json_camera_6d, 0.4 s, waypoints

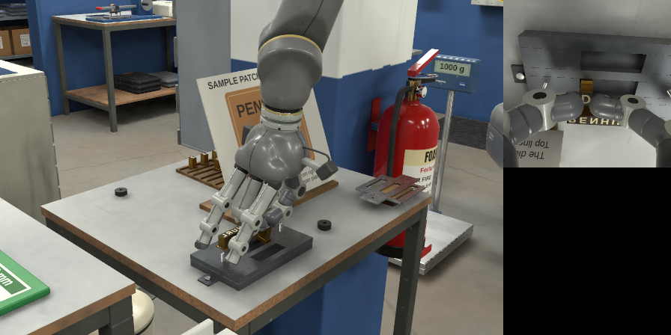R 22 93 879, -11 89 44, -67 26 -69, 5, tips 0 -16 158, 30 108 170, 0 12 160, -30 107 170. Base. Camera 446, 1 -94 -35
{"arm": {"position": [0.022, 0.093, 0.879], "rotation": [0.730, 0.375, -0.571, -0.674, 0.260, -0.691], "gripper": 0.005, "thumb": [0.000, -0.016, 0.158], "index": [0.030, 0.108, 0.170], "middle": [0.000, 0.012, 0.160], "ring": [-0.030, 0.107, 0.170]}, "base": [0.000, 0.000, 0.000]}

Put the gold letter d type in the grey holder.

{"arm": {"position": [0.020, 0.097, 0.885], "rotation": [0.734, 0.280, -0.619, -0.679, 0.262, -0.686], "gripper": 0.000, "thumb": [0.000, -0.013, 0.157], "index": [0.030, 0.108, 0.170], "middle": [0.000, 0.007, 0.158], "ring": [-0.030, 0.107, 0.170]}, "base": [0.000, 0.000, 0.000]}
